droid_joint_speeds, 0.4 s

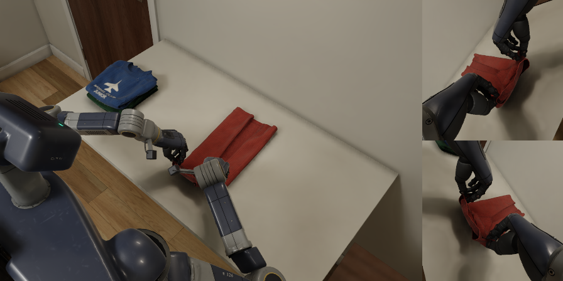R joints 41 59 -82 109 45 -74 29, 469 -60 886, 0 0 -100, 84 54 0, 1, tips 15 38 126, 21 54 126, 5 55 126, -12 47 121, -28 49 109. L joints 46 62 -86 112 45 -72 33, 465 83 884, 0 0 -100, -87 48 0, 0, tips 14 -45 123, 26 -54 125, 4 -56 125, -12 -51 122, -27 -52 110. Torso joints 535. Base. Camera -43 -494 1897, 49 41 -77, 64 -76 0

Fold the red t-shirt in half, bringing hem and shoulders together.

[-0.18, 0.15, 0.20, -0.30, 0.18, 0.02, -0.14, 1.00, 0.000, 0.000, 0.000, 0.000, 0.000, 0.000, 0.000, 0.000, 0.000, 0.000, 0.000, 0.000, 0.000, 0.000, 0.000, -0.16, 0.16, 0.18, -0.29, 0.21, 0.04, -0.14, 1.00, 0.000, 0.000, 0.000, 0.000, 0.000, 0.000, 0.000, 0.000, 0.000, 0.000, 0.000, 0.000, 0.000, 0.000, 0.000, 0.004, 0.000, 0.000, 0.000]
